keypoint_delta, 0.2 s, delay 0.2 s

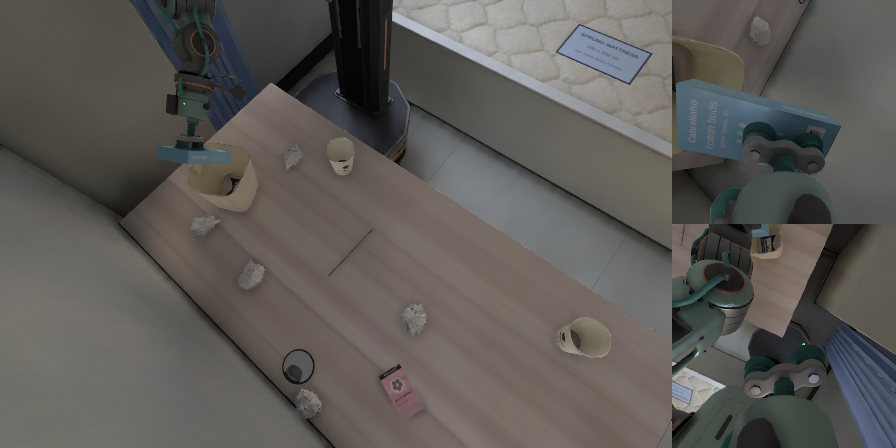R -377 339 690, 11 99 -12, -99 11 5, 40. L -345 550 395, -21 54 -82, -13 -84 -52, 0. Camera 780, -10 92 38, 99 10 0

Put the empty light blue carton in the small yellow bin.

R500500499499501501499501501 L500568497
